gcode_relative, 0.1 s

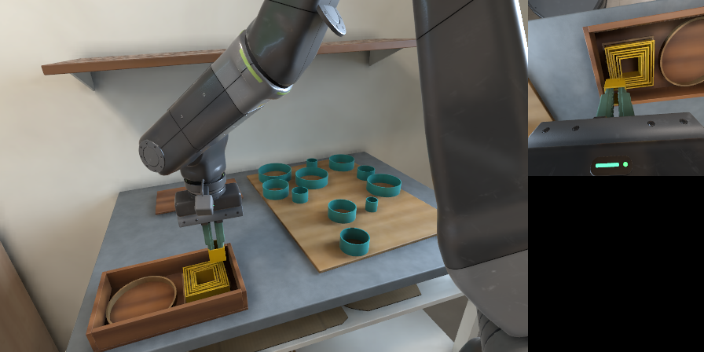R 424 282 78, 0 0 -100, 4 100 0, 7. Base. Camera -43 304 437, 88 -23 -42, -28 -96 -5

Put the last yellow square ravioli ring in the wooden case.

G91 G1 X-6.2 Y9.6 Z-0.7 A0.0 B0.0 C0.7 S10.0
